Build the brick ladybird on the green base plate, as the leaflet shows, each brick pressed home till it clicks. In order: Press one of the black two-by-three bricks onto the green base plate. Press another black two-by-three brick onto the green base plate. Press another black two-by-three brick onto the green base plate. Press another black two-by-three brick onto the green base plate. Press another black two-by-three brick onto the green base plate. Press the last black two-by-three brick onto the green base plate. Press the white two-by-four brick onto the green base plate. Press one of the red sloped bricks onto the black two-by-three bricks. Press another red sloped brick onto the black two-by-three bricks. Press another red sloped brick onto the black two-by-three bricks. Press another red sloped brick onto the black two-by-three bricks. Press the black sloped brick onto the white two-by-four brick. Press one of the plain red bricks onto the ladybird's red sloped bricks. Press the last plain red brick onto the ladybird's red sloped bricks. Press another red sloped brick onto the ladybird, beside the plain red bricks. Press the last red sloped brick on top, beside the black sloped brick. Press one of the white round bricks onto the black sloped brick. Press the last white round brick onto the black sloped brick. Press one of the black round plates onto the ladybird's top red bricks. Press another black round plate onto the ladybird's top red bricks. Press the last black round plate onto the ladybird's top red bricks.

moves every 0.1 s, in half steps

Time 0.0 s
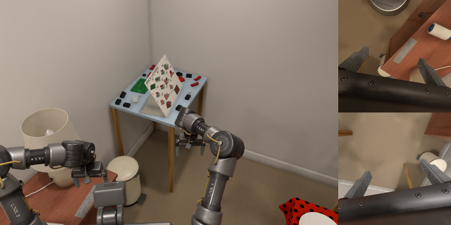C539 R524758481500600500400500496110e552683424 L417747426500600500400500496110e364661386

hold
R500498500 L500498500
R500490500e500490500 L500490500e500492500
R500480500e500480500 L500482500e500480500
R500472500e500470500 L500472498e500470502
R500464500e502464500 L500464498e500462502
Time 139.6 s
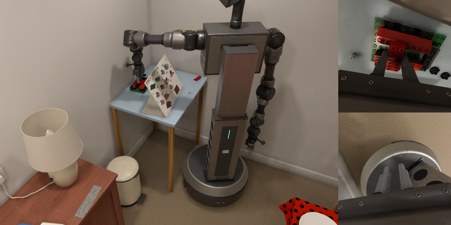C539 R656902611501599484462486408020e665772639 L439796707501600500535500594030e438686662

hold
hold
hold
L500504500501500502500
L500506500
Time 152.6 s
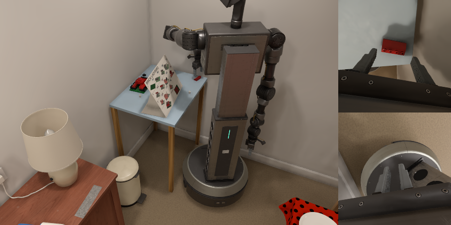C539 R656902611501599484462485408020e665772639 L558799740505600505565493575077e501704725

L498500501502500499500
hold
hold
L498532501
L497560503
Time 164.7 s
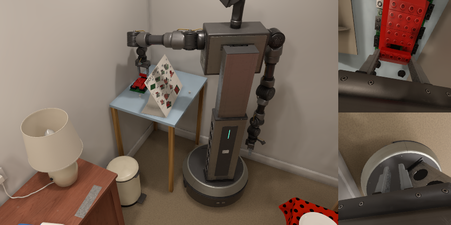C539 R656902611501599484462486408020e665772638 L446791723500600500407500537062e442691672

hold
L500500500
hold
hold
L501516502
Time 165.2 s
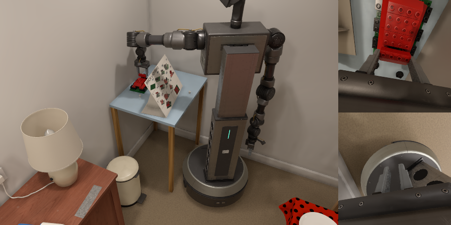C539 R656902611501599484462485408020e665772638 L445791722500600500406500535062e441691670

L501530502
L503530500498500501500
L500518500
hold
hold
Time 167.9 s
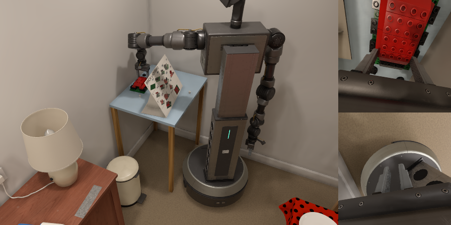C539 R656902611501599484462485408020e665772638 L445798722500600500406501535072e443694672

L499462493
L498464467
L497478432
L495492402
L493498385500500500460
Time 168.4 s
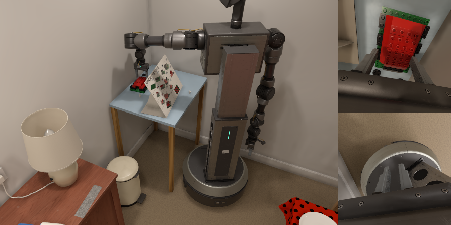C539 R656902611501599484462485408020e665772638 L444792710500600500406500535072e438689660

L494500376500500500460
L494500376500500500460
L494502379500500500462
L495510386
L496530422
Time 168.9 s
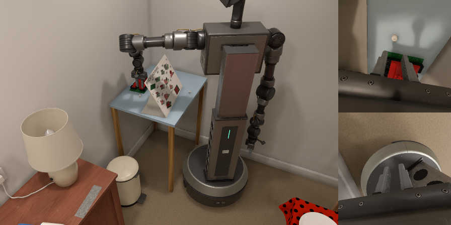C539 R656902611501599484462486408020e665772638 L443792679499600500406500535029e435681635

L499546462
L499538490
hold
hold
hold
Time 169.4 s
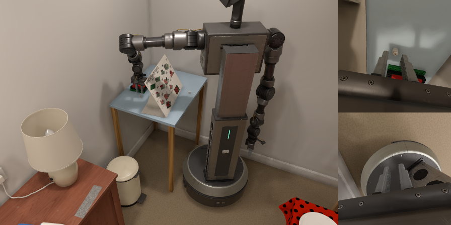C539 R656901611501599484462485409020e665772638 L442799674500600500406500535029e435682635

hold
hold
L500500503
L500500503
hold
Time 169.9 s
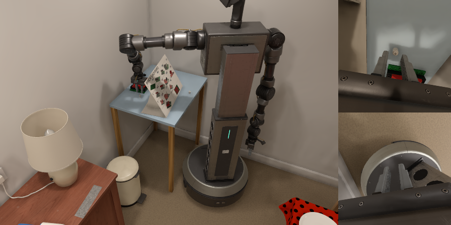C539 R656902611501599484462485408020e665772638 L442799674500600500406500535029e435682635

hold
L499516508
L496532514
L496536511
L498532504
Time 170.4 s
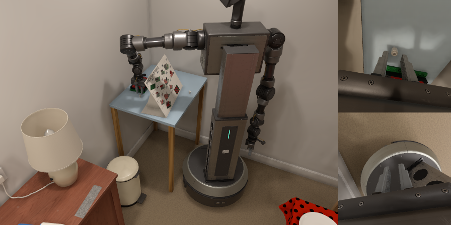C539 R656902611501599484462485408020e665772638 L442804676500600500406500535029e435685639

L502526499
L502522499
L500512500
hold
hold
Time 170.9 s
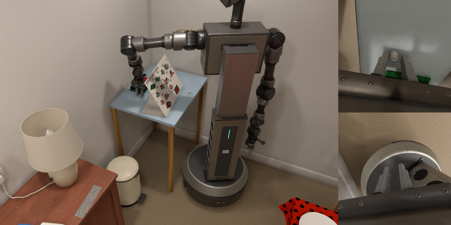C539 R656902611501599484462485408020e665772638 L442809676500600500406500535029e436688642

L500500500502500499478
hold
hold
hold
hold
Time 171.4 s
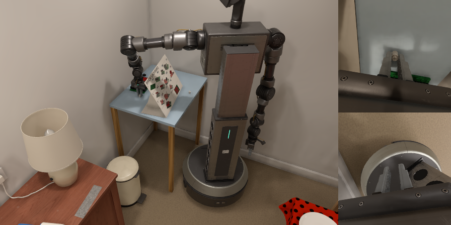C539 R656902611501599484462485408020e665772638 L442809676500600500406500535014e436688642

hold
L502498499
L502486499
L500468500
L498442501
L501424507
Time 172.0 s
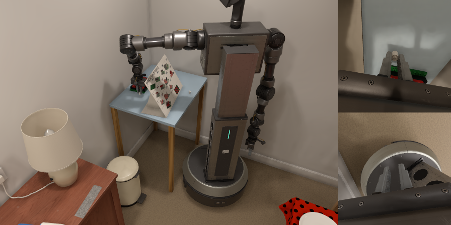C539 R656902611501599484462485408020e665772638 L442800676500600500406500535014e435684638

L507424533
L516438565
L521466595
L525488613e502530588
L526500617
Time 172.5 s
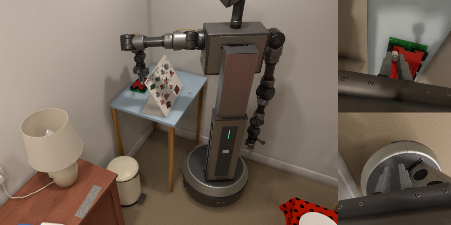C539 R656902611501599484462485408020e665772638 L447790697501600500406501535014e436685645

L525498618
L527500614498500501500
L525500613
L521502595
L514502569e523506564
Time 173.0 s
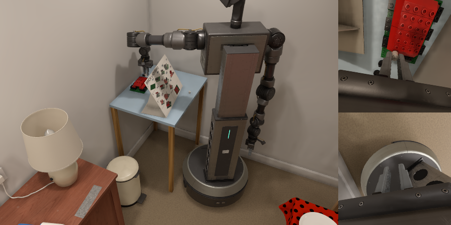C539 R656902611501599484462485408020e665772638 L452790724500600499406501535014e442691670

L508500538
hold
L502500499
hold
hold
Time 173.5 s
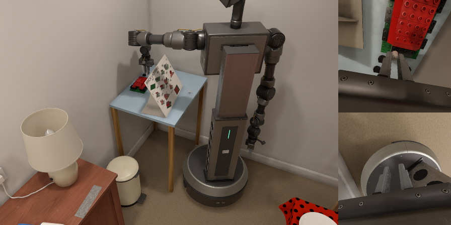C539 R656902611501599484462485408020e666772639 L453790727500600500406500534014e443691675

L500516500
L502530499
L502530499
L500518500
L500508497
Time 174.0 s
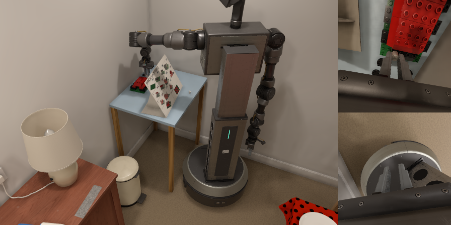C539 R656902611501599484462485408020e666772639 L453796727500600499406500535014e444694676

hold
L500500500
hold
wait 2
L499500498
L499502498
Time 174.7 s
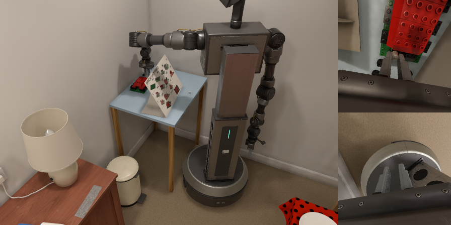C539 R656902611501599484462485408020e666772639 L453796727500600500406500535014e444694676

L499504498
L500504500
L500506500
L502506499
L502508499
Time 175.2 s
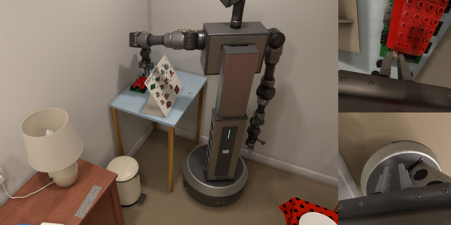C539 R656902611501599484462485408020e666772639 L453797727500600500406500534014e444694676

L502508499
L500510500
L500510500
hold
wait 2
L502504499
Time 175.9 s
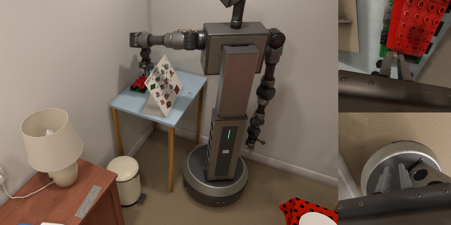C539 R656902611501599484462486408020e666772639 L453798726500600500406500534014e445695677

L502500499497500500510
L500500500497500500509
L500500500
hold
L502496499
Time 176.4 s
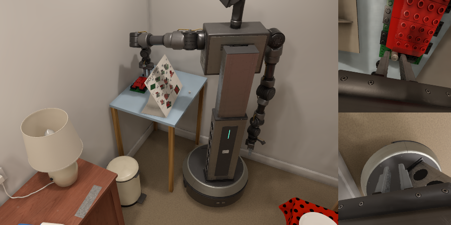C539 R656902611501599484462485408020e666773639 L453798727500600499406501534023e445695677

L500482500
L501468504500506500500
L508468519500528500500
L516478537500556500506
L524490553500580500500
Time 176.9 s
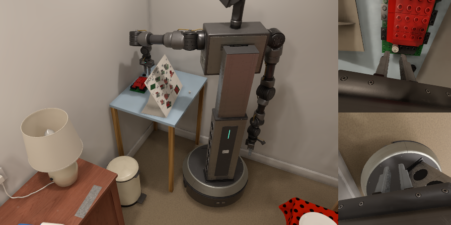C539 R656902611501599484462486408020e666772639 L455792730500600499415501552023e445693679

L527498566500594500500
L530500569502600499500e536492564
L530500569502602499500e541490570
L530498566500602500500
L538500563500598500500
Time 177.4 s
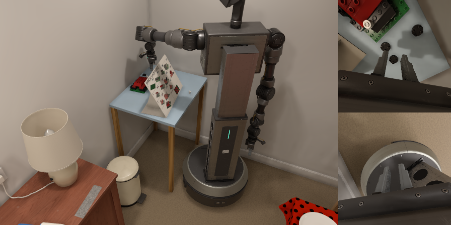C539 R656902611501599484462485408020e665772639 L462792747500600499485501599029e455691696

L566500543500586500500
L596500520503568500500
L618498491503540500500
L624498470500516500500e516500515
L629500460e522500523
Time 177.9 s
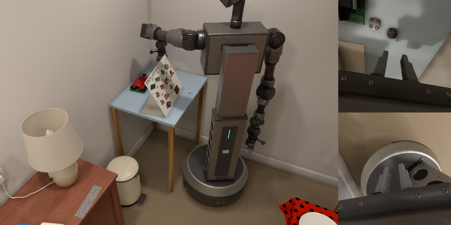C539 R656902611501599484462486408020e665772638 L486792750500600500534500594029e462691704

Re503500500 L628500459
L627500460
L625498462
L622500459
L625500459
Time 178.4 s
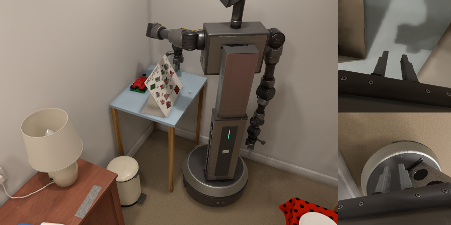C539 R656902611501599484462486408020e665772638 L519791740500600500534500594029e473694713

L620500450
L607500437e568514539
L575500409502500499500e549496529
L539500385e524500513
L509500372e504516499
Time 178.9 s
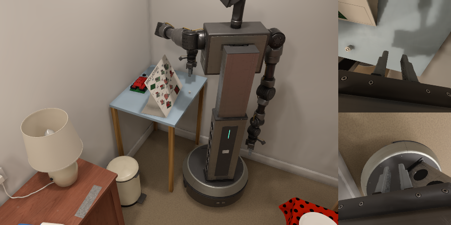C539 R656902611501599484462485408020e665772638 L541791721500600501534499594029e486696721

L492500367e507516499
L486502370e519512507
L487508377e529528507
L493530414e519552494
L496548456e501558483
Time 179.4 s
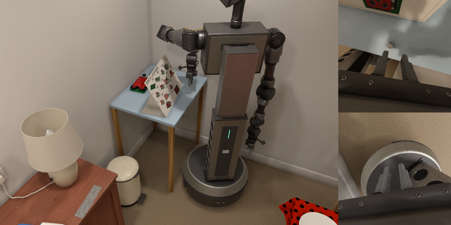C539 R656902611501599484462485408020e665772638 L539794690500600501534499594029e491704721

L495538485e494536484
L496516498e495512494
hold
L503500500
hold
